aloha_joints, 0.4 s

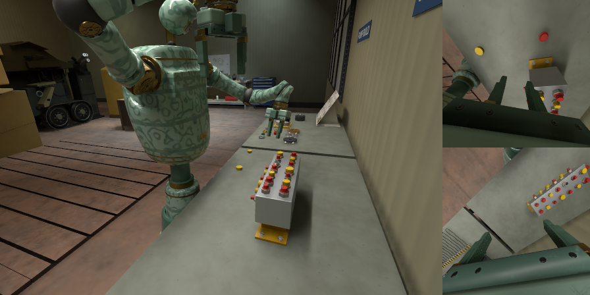R joints 142 59 -114 103 -110 131 -161, 382 -332 1383, 0 0 -100, 42 91 0, 110. L joints 50 39 -50 100 118 -122 -23, 423 179 1074, -14 -26 -96, 91 -41 -2, 40. Torso joints 494. Base. Camera 588 -859 1395, -36 87 -34, 93 37 -4
[0.872, 0.674, -0.874, 1.742, 2.062, -2.126, -0.403, 0.36, 2.475, 1.034, -1.992, 1.790, -1.913, 2.287, -2.815, 1.00, 0.494, 0.000, 0.000, 0.000]

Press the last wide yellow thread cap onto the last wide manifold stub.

[0.702, 0.925, -0.759, 1.879, 2.190, -2.156, -0.711, 0.36, 2.474, 1.034, -1.992, 1.791, -1.914, 2.286, -2.813, 1.00, 0.494, 0.000, 0.000, 0.000]
